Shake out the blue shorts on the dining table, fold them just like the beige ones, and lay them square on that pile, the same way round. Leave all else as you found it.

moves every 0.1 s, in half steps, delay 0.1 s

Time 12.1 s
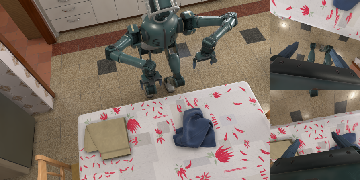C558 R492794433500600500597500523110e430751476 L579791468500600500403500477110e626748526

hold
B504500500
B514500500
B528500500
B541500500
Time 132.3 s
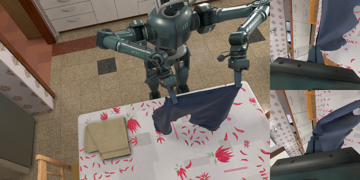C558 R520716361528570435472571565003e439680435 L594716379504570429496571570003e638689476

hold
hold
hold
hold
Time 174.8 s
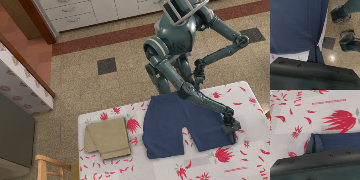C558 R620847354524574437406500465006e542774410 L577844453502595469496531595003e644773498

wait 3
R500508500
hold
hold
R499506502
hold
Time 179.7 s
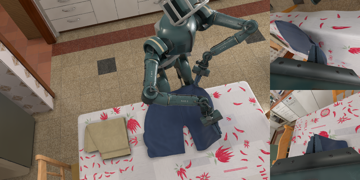C558 R587799351545559433411530466003e488750392 L571828451467576444594526479003e650745501

hold
hold
hold
hold
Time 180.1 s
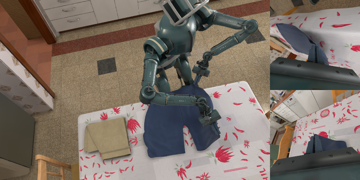C558 R585798351546558433411531466003e486750393 L571828451466575444594523475003e649744501

hold
hold
hold
hold
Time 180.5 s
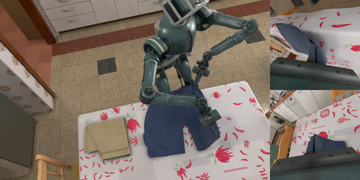C558 R585798351546559433411531466003e486750393 L571828451466575444594523475003e649744501

hold
hold
hold
hold
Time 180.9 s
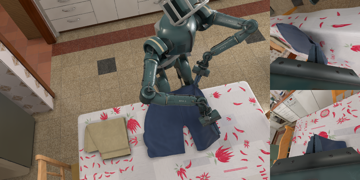C558 R585798351546559433411531466003e486750393 L571828451466575444594523475003e649744501

hold
hold
hold
hold
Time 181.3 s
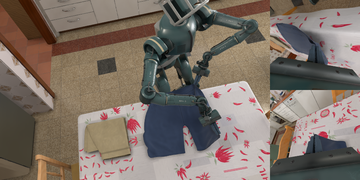C558 R585798351546559433411531466003e486750393 L571828451466575444594523475003e649744501

B499499500
B497495500
L499500502 B494490500
B492486500
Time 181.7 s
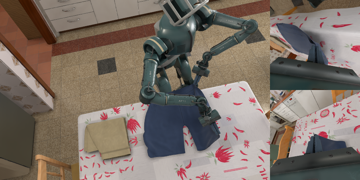C558 R584798351546559433411531466003e485750392 L570828451466575444594523475003e648744501

B489482500
B487477500
B484473500
B482471500
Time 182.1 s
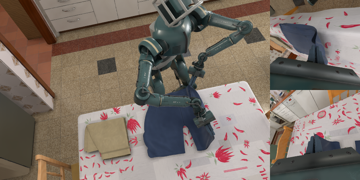C558 R576798349546559433411531466003e476750391 L561828450466575444594523475003e639744499

B481469500
B480466500
B479464500
B478464500
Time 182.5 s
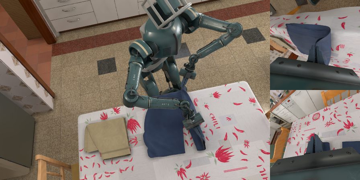C558 R559798346546559433411531466003e460750388 L545828447466575444594523475003e623744496

B478464500
B478464500
B479464500
L500500500 B480466500
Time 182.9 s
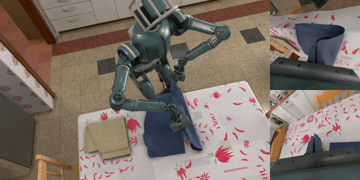C558 R541798343546559433411531466003e441750385 L526828444466575444594523475003e605744493

B481468500
B483471499
B485475499
B487478500
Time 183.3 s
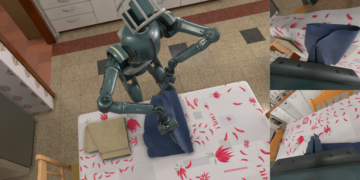C558 R524798340546558433411531466003e425750382 L509828441466575444594523475003e588744490

B489482501
B492486500
B494491500
B497495500
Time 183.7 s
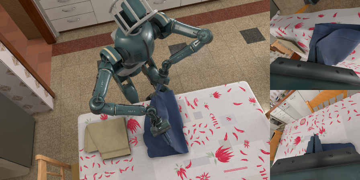C558 R514798338546558433411531466003e415750380 L500828439466576444594523475003e579744489

hold
hold
hold
hold
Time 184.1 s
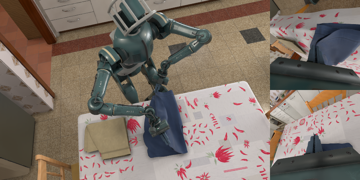C558 R513798338546559433411531466003e414750380 L499828439466575444594523475003e577744488

hold
R498502499
R488510500501500498500 L497500501499506494500
R478518500502502497500 L496502500499512487500
R474522500503502495500 L494504498498514484500
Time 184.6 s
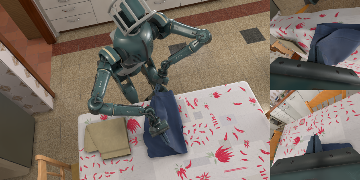C558 R512799338546559433411531467003e413750380 L498828439467576444594521473003e577743488

R473524497503502495500 L494504501498516484500
R472526496503504495500 L494506501496518483500
R468528498504504493500 L494506498496518481500
R468528498504502493500 L494506498496520481500
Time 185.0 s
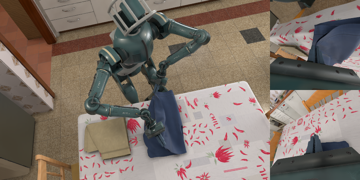C558 R506805338546559434412535469003e407753381 L497829439469579446592509461003e571738482

R468532498506502494500 L494508501497522479500
R468534498506504494500 L494508501496522476500
R468536498505504492500 L493510500495524475500
R469538497505504492500 L494510498495526475500
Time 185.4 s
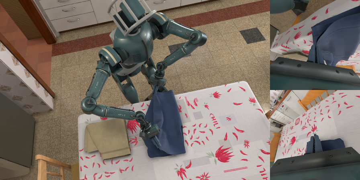C558 R499812337548559435413541473003e401756383 L495830439474582448585493447003e563732475

R472538496507504493500 L496510500496526476500
R475538498507504493500 L496512500499528476500
R477538499507504493500 L497514501499528476500e456484479
R479538499506504494500 L497512501500528478500e473496487
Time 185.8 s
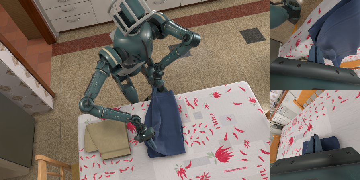C558 R493820337549559436415547478003e396759386 L494832438480585451569477431003e551726468

R482536498506504494500 L494514501501530479500e477498488
R484534499506502494500 L494514501503528481500e473500487
R484532499506502494500 L497514501502526482500e480502490
R487530499505502496500 L498512499501524484500e482504491
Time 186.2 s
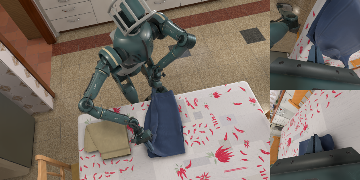C558 R489828336551560438417552482003e394762387 L493836439484588456548467418003e545726465

R491526499505502496500 L499512502503522485500e484506492
R493524500505502496500 L497512501501520487500e488508492
R493522500505502496500 L497512501500518488500e488510492
R496520500504502498500 L499512502500518488500e494512494
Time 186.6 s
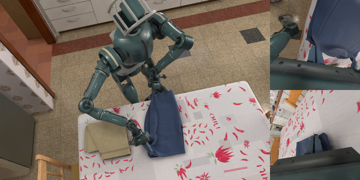C558 R486834336552561439418555485003e394764387 L492838438488590459529464411003e542727464

R497518498504502498500 L500510500502516489500e498512496
L501506498502508494500
R500502500
hold
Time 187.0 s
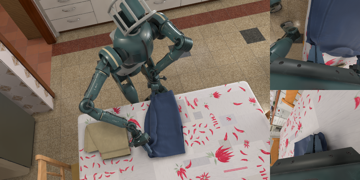C558 R485838336552561440419557488003e394765387 L492840439490592461517463409003e541728463

hold
R492504497
R487508494500500500512
R489506495
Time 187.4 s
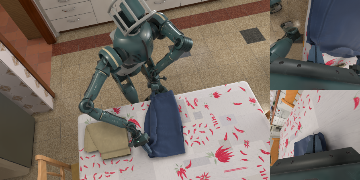C558 R484839336552561440419557488003e394765388 L492841439490592461517463409003e541728463

hold
hold
R500500500500500500516
hold
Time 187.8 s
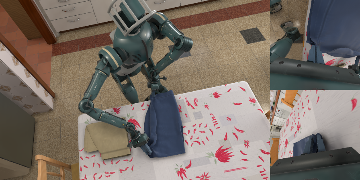C558 R483839335552561440419557488019e393765388 L492841439490592461517463409003e541728463

hold
hold
R500500500500500500505
R496496502
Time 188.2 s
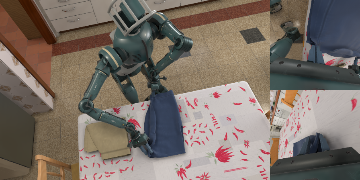C558 R483839335552561440419557488035e393765388 L492840439490592461517463409003e541728463

R490488505
R479474510
R472464518
R468456520
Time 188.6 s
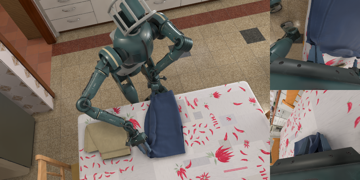C558 R480835337552561440419557488036e390763389 L492841439490592461517463409003e541728463

R470456524
R479464525502498511500
R489474524504498524497
R498480525505496529500
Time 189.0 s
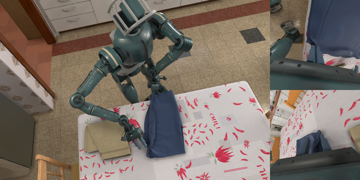C558 R474826342549565441416552488036e382758393 L492840439490592461517463409003e541728463

R501484524507496533500
R505486525506496535500
R509488523505496532500e537484476
R512490522505496529500e538486477
